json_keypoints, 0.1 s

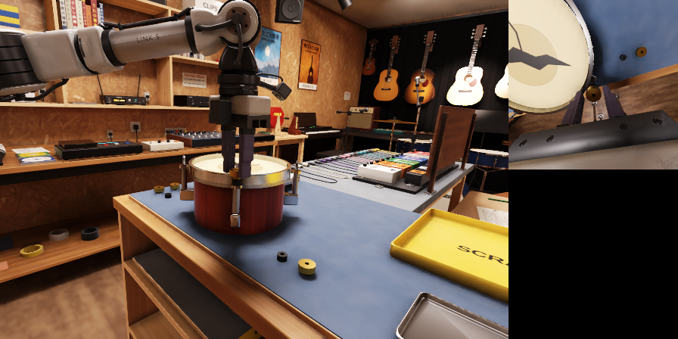R 791 -27 151, 0 -1 -100, -10 -100 1, 35. Base. Camera 481 -368 263, 70 67 -24, 70 -71 5
{"arm": {"points": [790.3, -26.1, 271.5, 793.2, 0.3, 151.3, 787.9, -54.6, 151.7]}, "base": [0.0, 0.0, 0.000]}

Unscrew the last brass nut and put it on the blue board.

{"arm": {"points": [790.6, -26.3, 270.8, 793.5, -17.7, 150.7, 787.6, -36.9, 150.9]}, "base": [0.0, 0.1, 0.000]}
